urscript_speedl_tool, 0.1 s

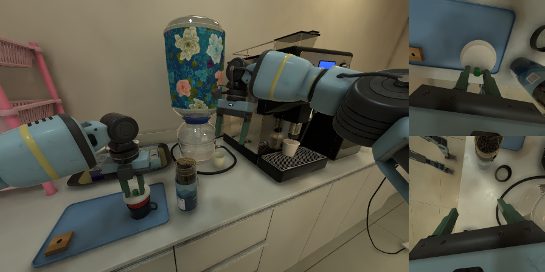R 86 180 438, -13 98 -14, -71 0 70, 90. L -215 318 327, 0 100 0, 96 0 28, 30. Base. Head -17 22. Camera 433, 0 38 93, 100 0 0

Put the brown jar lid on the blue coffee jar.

speedl(in_tool([0.000, 0.000, 0.000, 0.00, 0.00, 0.00]), a=5) # right
rq_move(46) # right
speedl(in_tool([0.000, -0.004, -0.017, 0.00, 0.00, 0.00]), a=5) # left
rq_move(184) # left
set_base([0.000, 0.000, 0.00])
set_head([0.00, 0.00])
